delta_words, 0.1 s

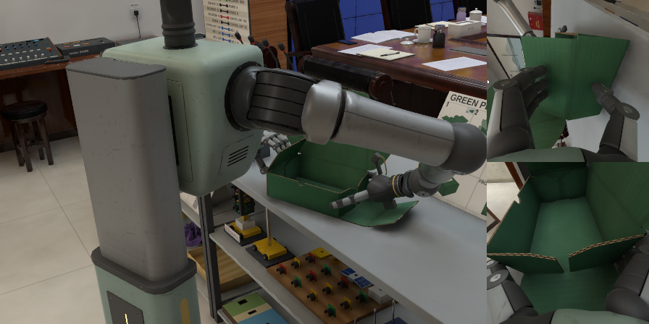R 251 701 1409, -70 39 60, 67 4 75, 126, tips 0 -100 126, 23 97 132, 0 88 137, -23 86 139. L 66 643 1544, 74 28 -61, -21 96 18, 71, tips 0 49 145, 23 -41 147, 0 -40 146, -23 -41 147. Base. Camera 738, -3 38 92, 100 7 0

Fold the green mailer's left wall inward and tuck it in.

R left 2 away 1 tipaway 0t500501501i500499502m500499500r500500500 L right 8 down 5 near 7 tipaway 8 cw 1 tipleft 9 close 12t500490500i500504500m500503500r500504500 B500500500
